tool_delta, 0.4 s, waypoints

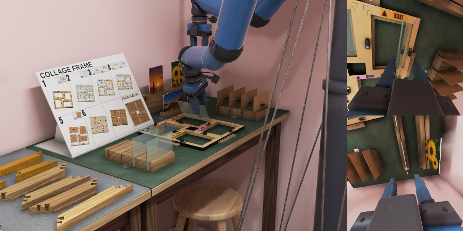R 106 385 2127, 0 100 0, -80 -1 59, 43. L 97 549 1857, 20 94 28, 56 -34 76, 44. Base. Camera 614, 0 30 95, 100 1 0

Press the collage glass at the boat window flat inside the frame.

R500500500 L499479500 B500500500
